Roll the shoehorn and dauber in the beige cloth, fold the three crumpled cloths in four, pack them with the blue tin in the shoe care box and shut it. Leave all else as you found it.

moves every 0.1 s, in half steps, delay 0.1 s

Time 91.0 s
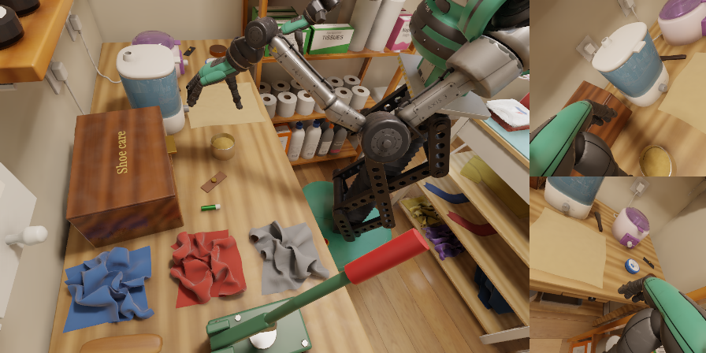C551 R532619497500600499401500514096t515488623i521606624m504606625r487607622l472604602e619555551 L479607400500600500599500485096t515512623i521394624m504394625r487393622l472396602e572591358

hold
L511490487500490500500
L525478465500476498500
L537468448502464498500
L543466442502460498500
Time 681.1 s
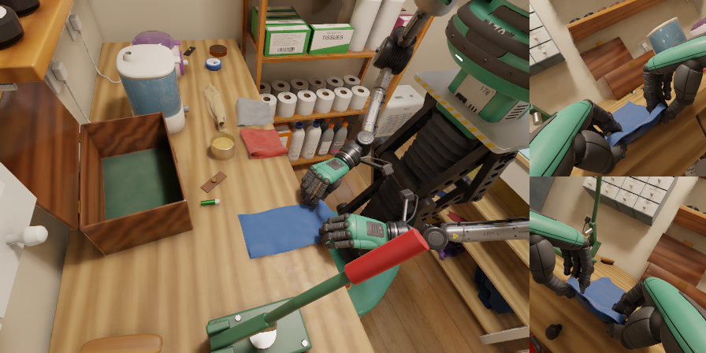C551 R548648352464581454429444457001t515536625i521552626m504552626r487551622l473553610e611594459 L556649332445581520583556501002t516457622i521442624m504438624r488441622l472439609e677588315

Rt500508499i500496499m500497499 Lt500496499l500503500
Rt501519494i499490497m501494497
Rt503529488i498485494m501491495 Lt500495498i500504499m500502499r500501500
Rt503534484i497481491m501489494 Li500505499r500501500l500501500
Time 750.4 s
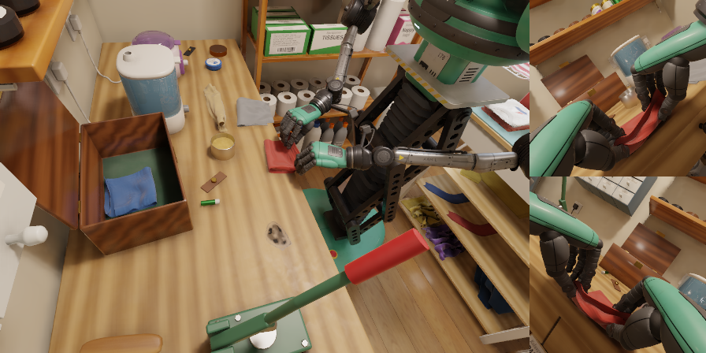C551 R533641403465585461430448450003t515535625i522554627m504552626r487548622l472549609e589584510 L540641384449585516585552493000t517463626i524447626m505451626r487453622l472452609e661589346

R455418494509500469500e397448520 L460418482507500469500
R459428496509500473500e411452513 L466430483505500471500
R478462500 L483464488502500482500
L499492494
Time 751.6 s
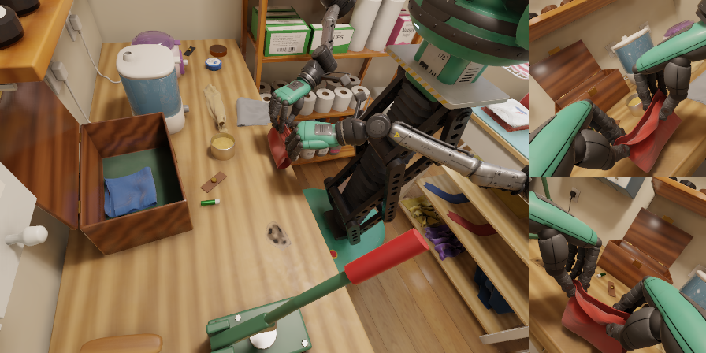C551 R523622400487593467421470447003t516535625i522555627m504552626r487548622l472549609e568573511 L530623381471593522595530496000t517463626i524447626m506450627r487453622l472452609e639583323

R451440489506500483500 L454440482502500482500
R445434489505500487500 L448436481503500486500
R441430488503500490500 L446432481503500490500
R441430488503500492500e450464479 L444430481501500492500
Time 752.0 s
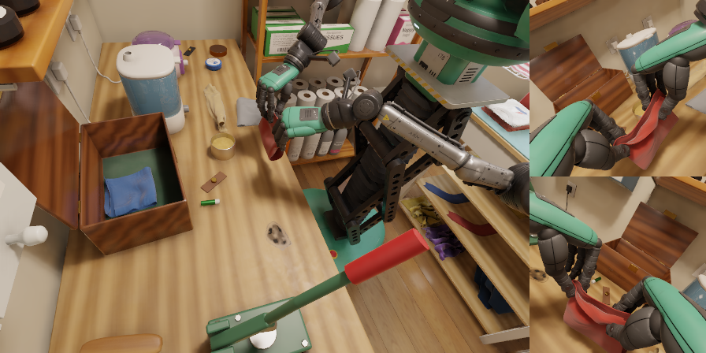C551 R514610397496595469418479446003t516535625i522555627m504552626r487548622l472549609e558567508 L521611378481595525598521497000t517463626i524447626m506450627r487453622l472452609e625581320

R436426486e452462477 L440426480499500494500
R432422484502500498500 L436424478
R430420485 L431422476
R434424486 L438426478
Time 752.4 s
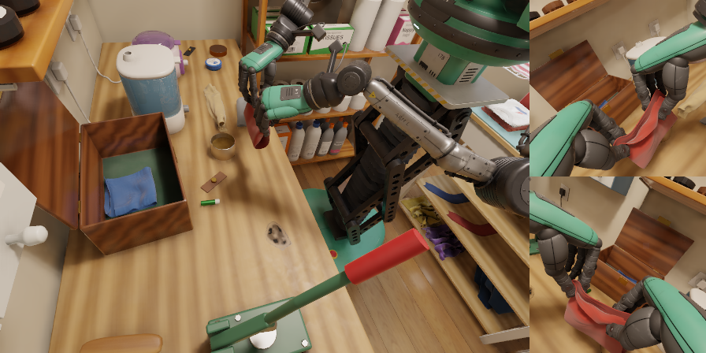C551 R501596393499596470418482446003t516535625i522555627m504552626r487548622l472549609e549560502 L508596375483596525598518497000t517463626i524447626m506450627r487453622l472452609e611577320

R455450492 L458450484500500500500
R480476498
hold
hold
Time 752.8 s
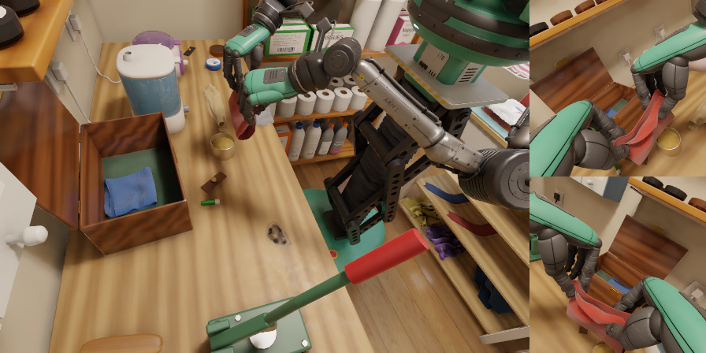C551 R496590392499596470418482445003t516535625i522555627m504552626r487548622l472549609e546558499 L503590373484595525598518497000t517463626i524447626m506450627r487453622l472452609e606575320

L502498496
hold
hold
L500498496
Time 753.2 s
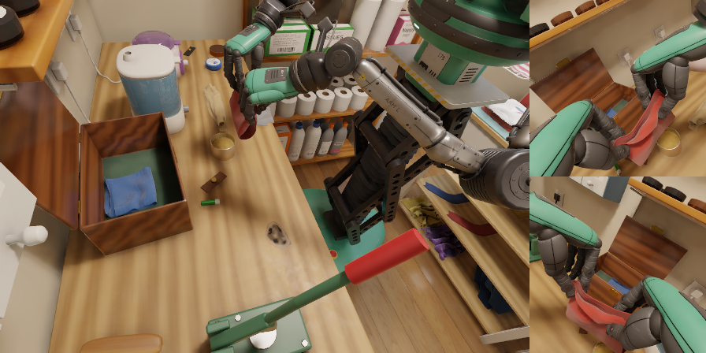C551 R496590392499595470418482445003t516535625i522555627m504552626r487548622l472549609e546558499 L503590373483595525598518497000t517463626i524447626m506450627r487453622l472452609e606575320

R496498504e496504502 Le496506496
R496496504e494510503 Le494514497
Re492518501 Le491522495
R496494504500502500500e492520501 Le487522495
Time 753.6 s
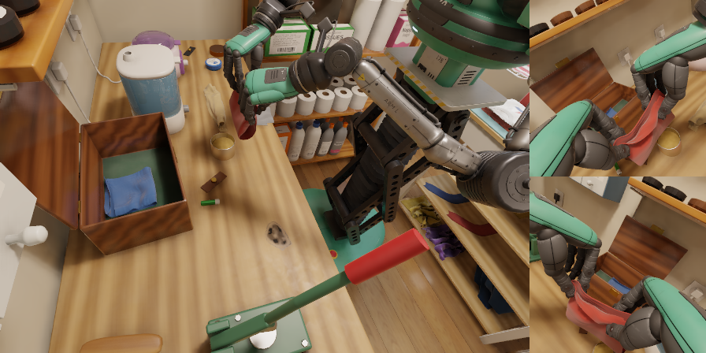C551 R496590392499595470418482446003t516535625i522555627m504552626r487548622l472549609e545560499 L503590373483595525598518497000t517463626i524447626m506450627r487453622l472452609e605577320

Re490522501 Le485526495
Re488526499 L500496496e484528496
Re488528499 Le481530494
Re486528497 Le479530494
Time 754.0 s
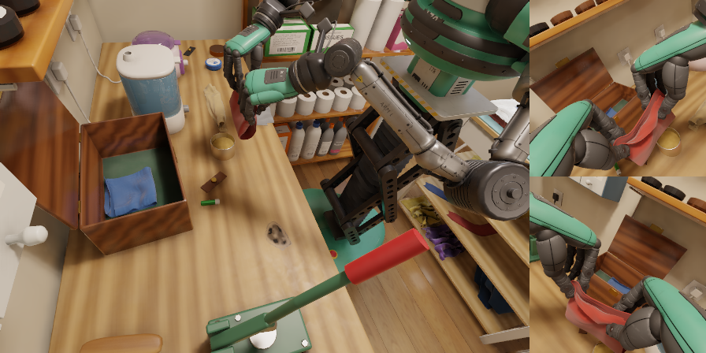C551 R496590392499595470418482446003t516535625i522555627m504552626r487548622l472549609e543565499 L503590373483595525598518497000t517463626i524447626m506450627r487453622l472452609e602583319

Re486528497 Le479532494
R496494502e486528497 Le478532496
Re485528495 Le478530496
Re485528495 Le478530496
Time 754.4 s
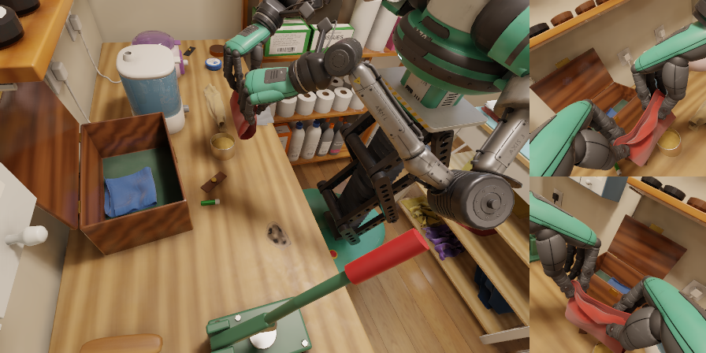C551 R496590392499595470418482446003t516535625i522555627m504552626r487548622l472549609e540572498 L503590373483595525598518497000t517463626i524447626m506450627r487453622l472452609e597589319

Re486526497 L502496496e480528496
R498496502e488522497 L502498496e482524496
Re490518497 Le484518496
Re492514499 Le488514497
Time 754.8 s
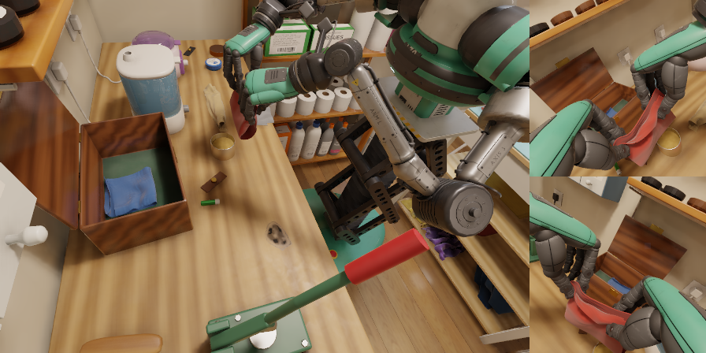C551 R496590392499595470418482446003t516535625i522555627m504552626r487548622l472549609e538577497 L503590373483595525598518497000t517463626i524447626m506450627r487453622l472452609e593595318

R498498504 L502500496
Re496506500 Le496506498
hold
hold
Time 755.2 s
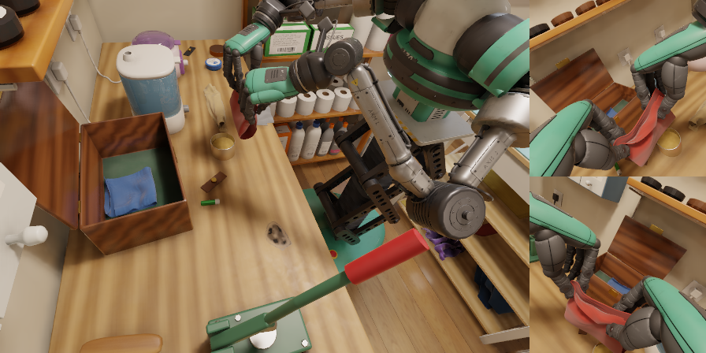C551 R496590392499595470418482446003t516535625i522555627m504552626r487548622l472549609e537578497 L503590373483595525598518497000t517463626i524447627m506450627r487453622l472452609e592596318

hold
hold
hold
hold
B501500500
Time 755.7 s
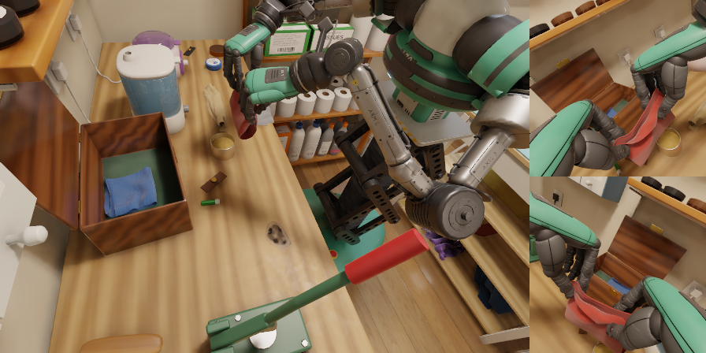C551 R496589392499595470418482446003t516535625i522555627m504552626r487548622l472549609e537578497 L503590373483595525598518497000t517463626i524447626m506450627r487453622l472452609e592596318

B506500502
B514500504
B523500507
B530501508
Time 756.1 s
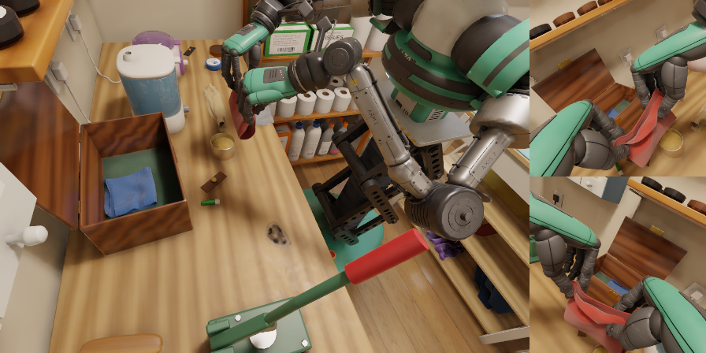C551 R493589390499595470418482445003t516535625i522555627m504552626r487548622l472549609e532578495 L500589371483595524598519498000t517463626i524447626m506450627r487453622l472452609e589596316

B536501510
B539501511
B539500512
B537500511
